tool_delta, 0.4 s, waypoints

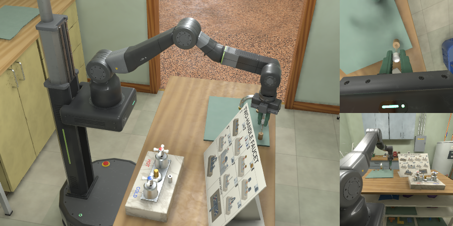R 382 1072 1338, 0 100 0, 88 0 -48, 15. Base. Camera 1171, 0 61 79, 100 0 0

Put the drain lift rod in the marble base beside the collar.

R500500489500500500485 B500500500
